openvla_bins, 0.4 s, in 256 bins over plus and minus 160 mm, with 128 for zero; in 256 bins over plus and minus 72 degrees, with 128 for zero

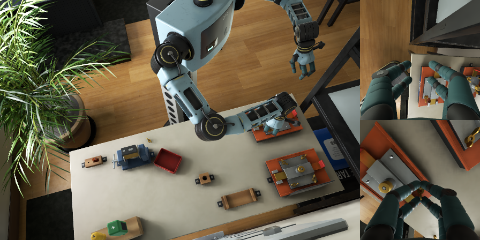R 410 38 1113, 10 45 89, -43 82 -37, 0, tips 19 -6 131, 19 8 131, -19 9 131, -19 -5 131. L 554 -218 1127, 28 57 77, 30 71 -63, 33, tips 19 25 131, 19 -24 131, -19 -24 131, -19 24 131. Base. Camera 1138, -7 -43 -90

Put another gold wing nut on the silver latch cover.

129 130 136 128 127 128 0 128 128 128 128 128 128 128 128 128 128 128 128 128 128 128 128 128 128 75 128 128 128 128 128 128 128 128 128 128 128 128 128 128 128
